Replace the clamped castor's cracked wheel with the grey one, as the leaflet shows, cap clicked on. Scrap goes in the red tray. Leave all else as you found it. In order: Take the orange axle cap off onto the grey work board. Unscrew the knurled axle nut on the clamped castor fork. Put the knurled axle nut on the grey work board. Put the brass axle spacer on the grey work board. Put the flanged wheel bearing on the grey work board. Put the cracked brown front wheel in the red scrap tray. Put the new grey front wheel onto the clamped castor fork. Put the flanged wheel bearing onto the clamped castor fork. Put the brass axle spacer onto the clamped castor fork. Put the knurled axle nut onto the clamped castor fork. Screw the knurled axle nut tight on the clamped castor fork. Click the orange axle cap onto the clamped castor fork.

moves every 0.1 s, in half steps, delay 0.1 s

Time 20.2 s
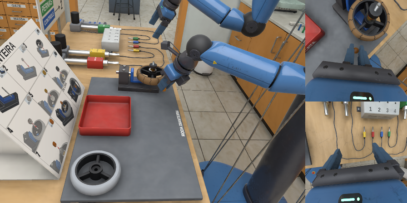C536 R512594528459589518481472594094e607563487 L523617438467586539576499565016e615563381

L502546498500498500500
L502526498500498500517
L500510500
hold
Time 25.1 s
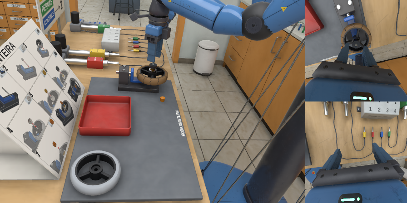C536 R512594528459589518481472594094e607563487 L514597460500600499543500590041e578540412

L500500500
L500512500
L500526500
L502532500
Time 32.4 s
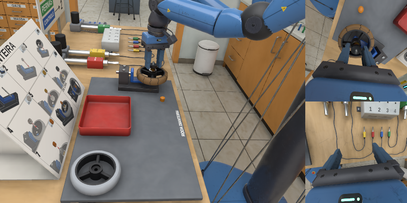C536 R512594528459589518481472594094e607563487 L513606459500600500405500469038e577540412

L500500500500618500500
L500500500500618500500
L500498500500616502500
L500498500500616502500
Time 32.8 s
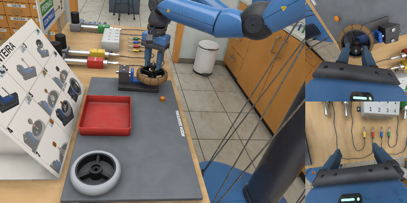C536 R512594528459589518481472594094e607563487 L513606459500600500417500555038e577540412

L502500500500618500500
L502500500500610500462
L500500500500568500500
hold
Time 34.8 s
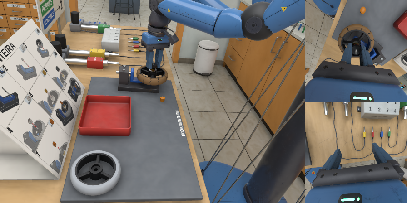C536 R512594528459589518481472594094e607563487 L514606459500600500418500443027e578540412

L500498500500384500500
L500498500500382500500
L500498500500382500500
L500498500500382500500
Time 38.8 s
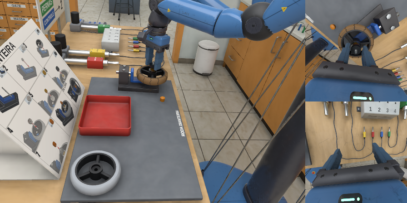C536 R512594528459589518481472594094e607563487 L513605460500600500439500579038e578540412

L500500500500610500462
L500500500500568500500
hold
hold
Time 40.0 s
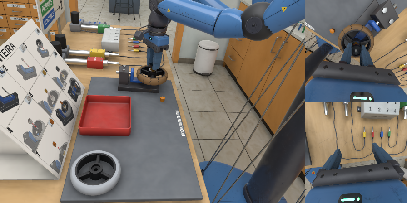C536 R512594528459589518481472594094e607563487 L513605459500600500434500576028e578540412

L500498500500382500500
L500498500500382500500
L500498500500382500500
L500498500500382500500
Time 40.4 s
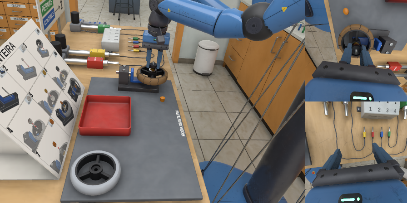C536 R512594528459589518481472594094e607563487 L514605459500600500400500496028e578541412

L500498500500384500500
L500498500500382500500
L500498500500382500500
L500498500500382500500
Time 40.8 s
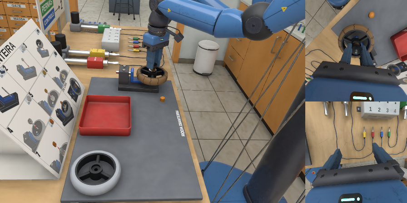C536 R512594528459589518481472594094e607563487 L514605459500600500441499419028e578540412

L500498500500382500500
L500498500500384500500
L500498500502384500500
L500498500502382500500
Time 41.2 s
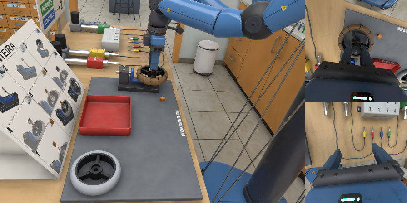C536 R512594528459589518481472594094e607563487 L514605459500600499526499403028e577540412

L500498500500382500500
L500498500500382500500
L500498500500382500500
L500498500500382500500
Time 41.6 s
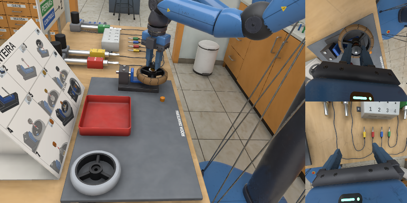C536 R512594528459589518481472594094e607563487 L514605460501600500592500460028e577540412

L500498500500384500500
L500498500500384500500
L500498500500390500510
L500498500500430500500
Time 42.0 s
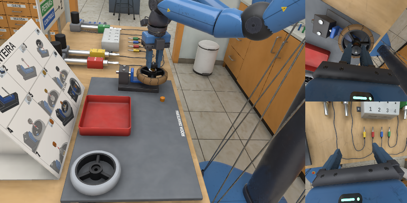C536 R512594528459589518481472594094e607563487 L513605460500600500589500545028e577540412

hold
hold
hold
hold
L502500500500550500500
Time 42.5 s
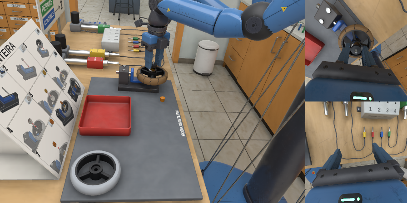C536 R512594528459589518481472594094e607563487 L513605460500600501578500562038e577540412

L502500500500600500500
L500500500500616500500
L500500500500616500500
L500500498500618500500
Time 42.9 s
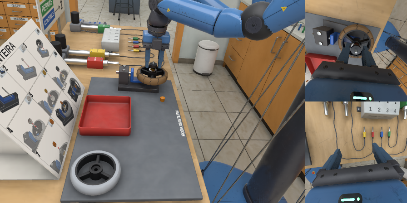C536 R512594528459589518481472594094e607563487 L513605460500600500600500497038e577540412

L500500498500618500500
L500500500500616500500
L502498500500616500500
L502498500500618500500
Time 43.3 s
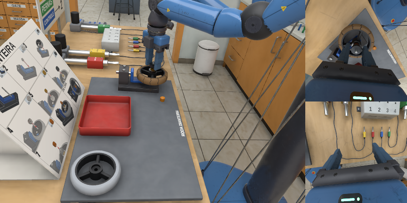C536 R512594528459589518481472594094e607563487 L513605459500600500560500420038e577540412

L500500500500618500500
L500500500500616500500
L500498500500616500500
L500500500500618500500
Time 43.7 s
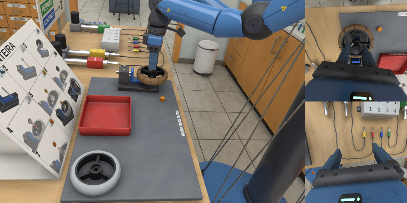C536 R512594528459589518481472594094e607563487 L513605459500600500476500403038e577540412

L500500500500618500500
L500498500500618500500
L500498500500618500500
L500500500500618500500
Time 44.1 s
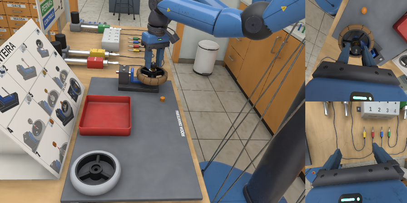C536 R512594528459589518481472594094e607563487 L513605460500600500409500459038e577540412

L502500500500616500500
L502500500500616500500
L500500500500618500500
L500500500500618502500
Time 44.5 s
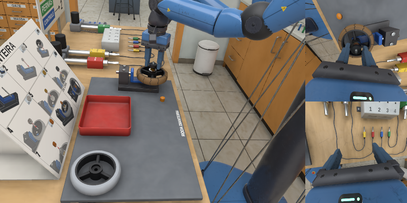C536 R512594528459589518481472594094e607563487 L514605459500600500411500546038e577540412

L500498500500608502462
L500498500500568500500
L500498500
hold
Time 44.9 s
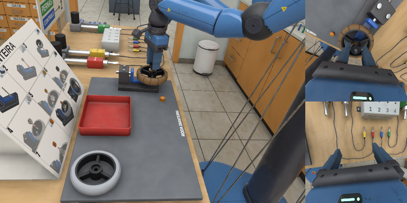C536 R512594528459589518481472594094e607563487 L513605460500600500456500590038e578540412

L502500500500500500500
L500500500
L500500500500492500500
L500500500500450500500
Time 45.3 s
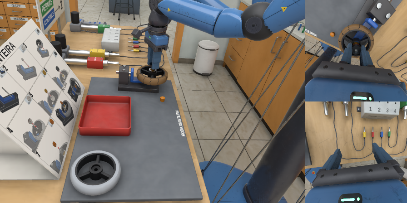C536 R512594528459589518481472594094e607563487 L513605459500600500455500589027e578540412

L500500500500406500500
L500500500500386500500
L500500500500384500500
L500500500500382500500
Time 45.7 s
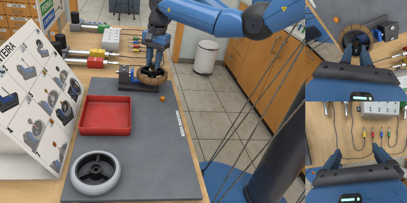C536 R512594528459589518481472594094e607563487 L513605459500600500408500539027e578540412

L500500500500382500500
L500500500500382500500
L500500500500384500500
L500500500500382500500
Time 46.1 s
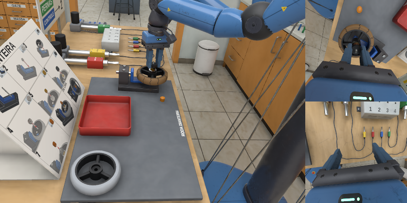C536 R512594528459589518481472594094e607563487 L514605459500600500412500453027e577540412

L500500500500382500500
L500500500500384500500
L500500500500384500500
L500500500500382500500
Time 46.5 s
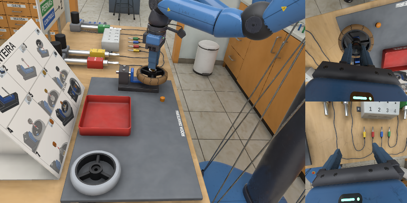C536 R512594528459589518481472594094e607563487 L514605459500600500481500402027e577540412

L500500500500382500500
L500500500500382500500
L500500500500382500500
L500500500500382500500
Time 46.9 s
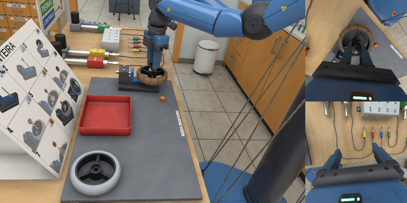C536 R512594528459589518481472594094e607563487 L514605460500600500565500424027e577540412

L500500500500384500500
L500500500500382500500
L500500500500382500500
L500500500500382500500
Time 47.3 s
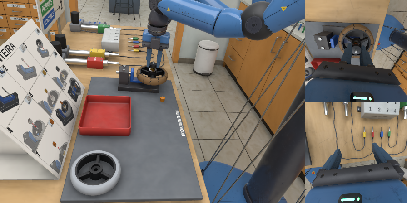C536 R512594528459589518481472594094e607563487 L514605460500600500600500504027e577540412

L500500500500390500511
L500500500500432500500
hold
hold
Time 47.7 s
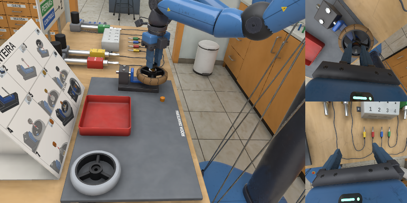C536 R512594528459589518481472594094e607563487 L513605460500600500578500562027e577540412

L500500500500500500500
hold
hold
hold
L502500500500550500500
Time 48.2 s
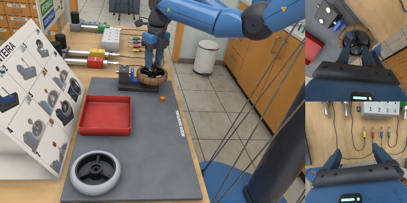C536 R512594528459589518481472594094e607563487 L513605460500600500578500563038e577540412

L502500500500600500500
L500500500500616500500
L500498500500616500500
L500498500500618500500
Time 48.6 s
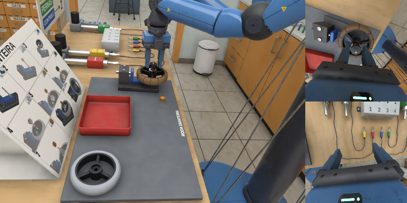C536 R512594528459589518481472594094e607563487 L514605460500600500600500508038e577540412

L500500500500618500500
L500500500500618500500
L500500498500618500500
L500498498500616500500
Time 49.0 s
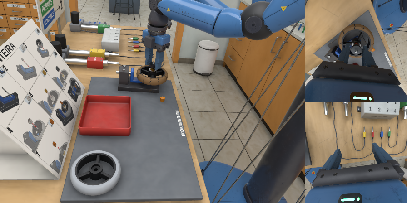C536 R512594528459589518481472594094e607563487 L513605460500600500568500427038e577540412

L502498500500616500500
L502500500500618500500
L500500500500618500500
L500500500500616500500
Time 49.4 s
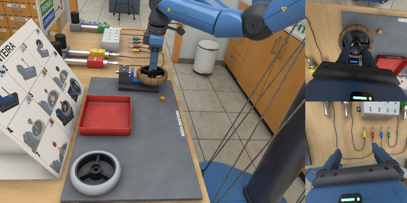C536 R512594528459589518481472594094e607563487 L514605459500600500486500401038e578540412

L500500500500618500500
L500500500500618500500
L500498500500616500500
L500498500500618500500
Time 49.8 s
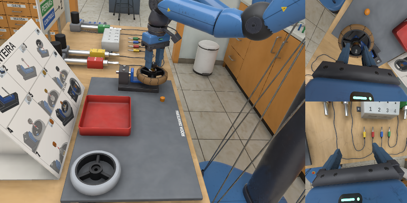C536 R512594528459589518481472594094e607563487 L513605459500600500414500449038e577540412

L500500500500618500500
L500500500500616500500
L500500500500616502500
L502500500500618502500
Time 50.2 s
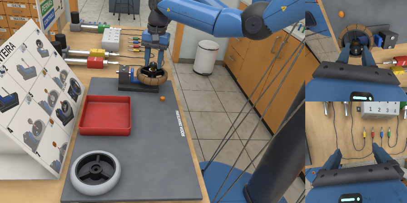C536 R512594528459589518481472594094e607563487 L513605459500600500406500535038e577540412

L502500500500610500462
L500498500500568500500
hold
L500500500500504500500
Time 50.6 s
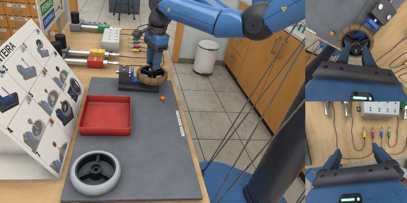C536 R512594528459589518481472594094e607563487 L513605460500600500454500589035e578540412

L500500500
hold
L500500500500490500500
L500500500500450500500
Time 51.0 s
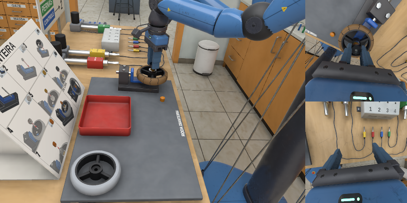C536 R512594528459589518481472594094e607563487 L513605459500600500456500590028e578540412

L500498500500406500500
L500498500500386500500
L500496500500384500500
L500496500500382500500
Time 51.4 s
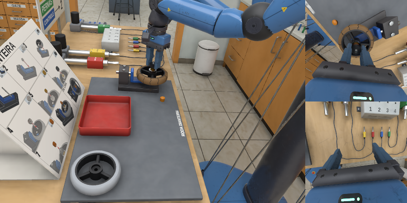C536 R512594528459589518481472594094e607563487 L513605459500600500413500550028e578541412

L500496500500382500500
L500494500500382500500
L500494500500382500500
L500494500500382500500
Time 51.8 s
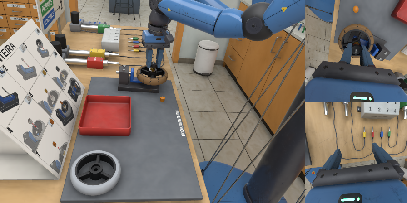C536 R512594528459589518481472594094e607563487 L514605459500600500407500463028e578541412

L500494500500384500500
L500494500500382500500
L500494500500382500500
L500494500500382500500
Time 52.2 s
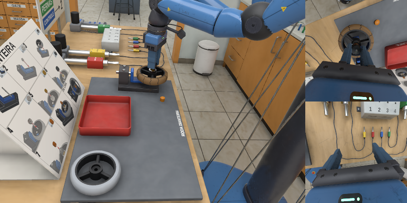C536 R512594528459589518481472594094e607563487 L514605459500600499471499404028e578540412

L500494500500384500500
L500494500500382502500
L500494500500382502500
L500494500500382500500
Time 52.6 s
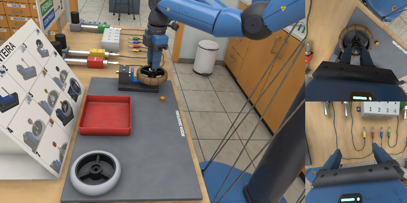C536 R512594528459589518481472594094e607563487 L514605460500600500556500417028e577540412

L500494500500382500500
L500496500500384500500
L502500500500384500500
L502502500500382500500
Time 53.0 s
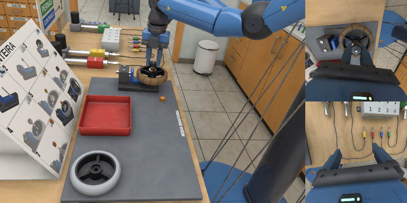C536 R512594528459589518481472594094e607563487 L513604460500600500600500493028e577540412

L502502500500390500500
L502500498500432500500
hold
hold
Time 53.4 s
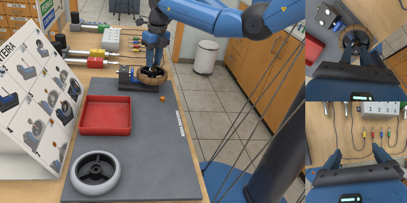C536 R512594528459589518481472594094e607563487 L513604460500600501579500562028e578541412

L500500500
hold
L500498500
L500488500
L502478500
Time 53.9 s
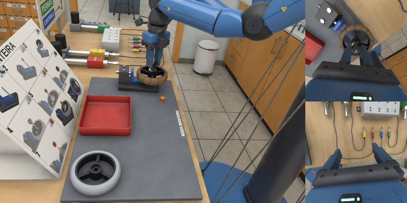C536 R512594528459589518481472594094e607563487 L513604459500600500578500562028e578541412

L502466500
L503460493
L503464467500496500500
L507474435500494500500
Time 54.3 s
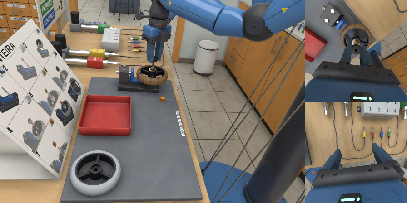C536 R512594528459589518481472594094e607563487 L514597459500600501578500562028e578541411

L508486414500492498500
L508500406500492498500
L507526410498492500500
L506550425498492500500
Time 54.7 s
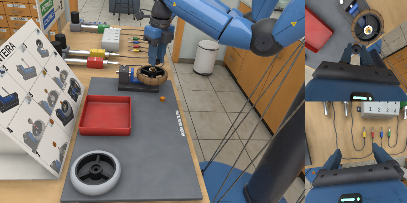C536 R512594528459589518481472594094e607563487 L515594442500600501575499567028e583548401

L505572446500492500500
L503586465500492500500
L501592477498494500500
L501588485500494500500
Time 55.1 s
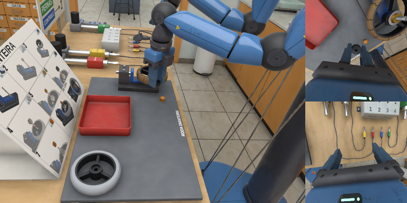C536 R512594528459589518481472594094e607563487 L516609429501600501570499571028e588553394

L501572494500494502500
L502552498500494502500
L502532500
L500520500500500500514
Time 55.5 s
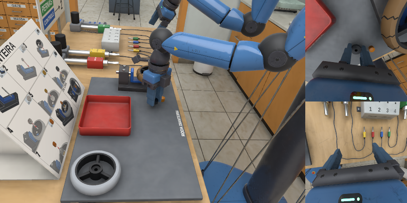C536 R512594528459589518481472594094e607563487 L516625427500600500567500574028e588553394

L500510502
hold
hold
L500502500
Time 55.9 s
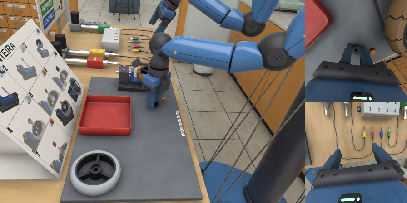C536 R512594528459589518481472594094e607563487 L516628427500600500567500574031e587553394

hold
hold
hold
L500484500
L500464502502500502500
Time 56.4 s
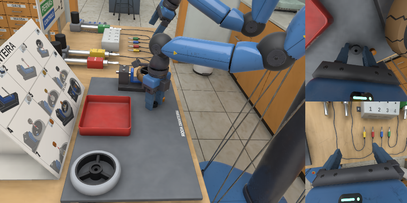C536 R512594528459589518481472594094e607563487 L516628427500600500567500574042e587553394

L500440508510504508500
L497418515519510514500
L494410530525512519500
L494414548525512519490
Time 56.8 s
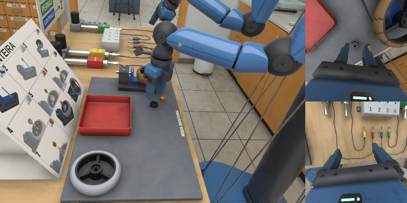C536 R512594528459589518481472594094e607563487 L516616429494600508570498572042e592556391

L492426569523512520500
L489440584523512522500
L490458594523510522500
L490472596523510522500
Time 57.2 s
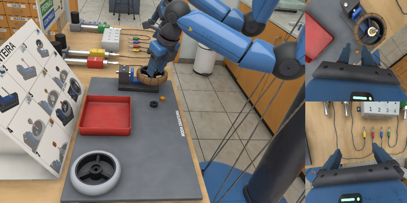C536 R512594528459589518481472594094e607563487 L514599443480594527576498565032e596557391

L492484579520508518500
L496492556515506513500
L498496529508504507500
hold
